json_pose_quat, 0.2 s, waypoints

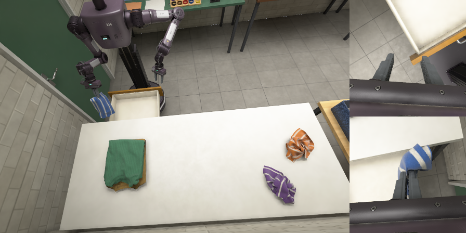R 479 -163 1005, 50 0 -87, -9 -99 -5, 3. L 303 302 900, 29 -19 -94, -58 -82 -1, 50. Base. Camera 1233 479 2014, -45 -5 -89, 6 99 -9
{"right": {"position": [0.479, -0.163, 1.005], "rotation": [0.012, -0.965, 0.051, -0.258], "gripper": 0.003}, "left": {"position": [0.303, 0.302, 0.900], "rotation": [0.047, 0.938, -0.298, 0.168], "gripper": 0.050}, "base": [0.000, 0.000, 0.000]}

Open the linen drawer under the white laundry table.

{"right": {"position": [0.482, -0.153, 1.002], "rotation": [0.035, -0.958, 0.122, -0.257], "gripper": 0.001}, "left": {"position": [0.303, 0.301, 0.900]}}
